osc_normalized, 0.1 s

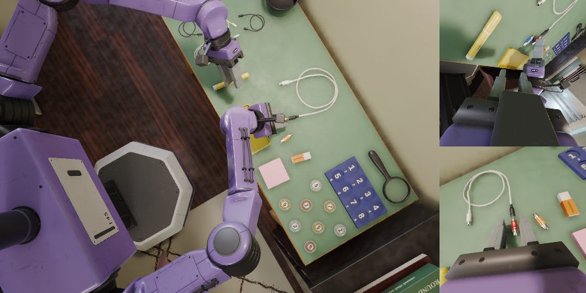R 656 -48 36, 69 -21 -69, -29 -96 0, 30. L 573 111 120, -3 -68 -73, 45 -66 60, 30. Camera 419 -94 998, 3 7 -100, 87 -50 -1

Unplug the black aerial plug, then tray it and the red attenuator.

[0.000, -0.001, -0.017, 0.000, 0.000, 0.000, 0.37, 0.000, 0.002, 0.000, 0.000, 0.000, 0.000, 0.36]
